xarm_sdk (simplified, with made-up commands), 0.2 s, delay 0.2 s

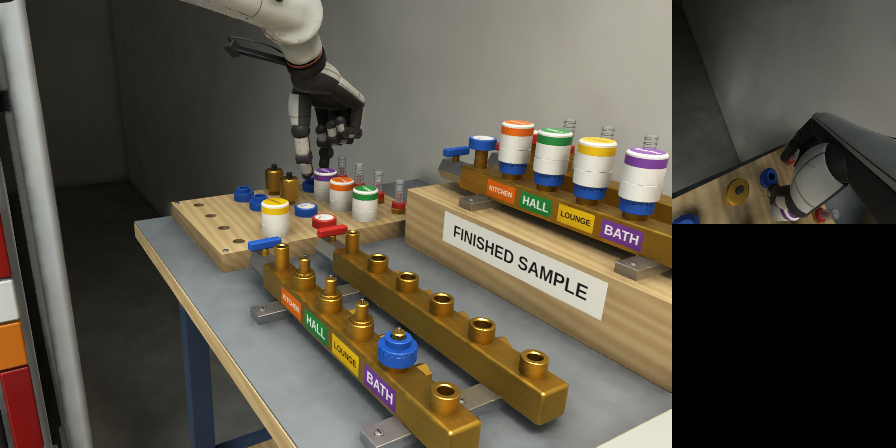R 816 133 938, -1 0 -100, 92 39 -1, 27, tips 21 33 176, 22 100 178, 9 62 105, -14 57 94, -30 56 85. Base. Camera 153 -672 1202, 62 70 -34, 75 -66 2
arm.set_servo_cartesian([816.3, 133.4, 938.1, -179.6, -0.2, 113.3])
arm.set_gripper_position(166)
arm.move_thumb(21.1, 33.1, 176.4)
arm.move_index(21.5, 100.1, 177.6)
arm.move_middle(9.2, 61.9, 105.2)
arm.move_ring(-13.9, 57.1, 93.7)
arm.move_little(-30.5, 55.6, 84.7)
base.move(0.0, 0.0, 0.0)

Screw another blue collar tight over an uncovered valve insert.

arm.set_servo_cartesian([810.4, 136.9, 916.6, -179.5, -0.2, 113.8])
arm.set_gripper_position(164)
arm.move_thumb(21.1, 33.1, 176.2)
arm.move_index(22.1, 100.2, 177.6)
arm.move_middle(9.1, 62.0, 105.0)
arm.move_ring(-14.0, 57.0, 93.6)
arm.move_little(-30.2, 55.6, 84.8)
base.move(0.0, -0.1, 0.0)
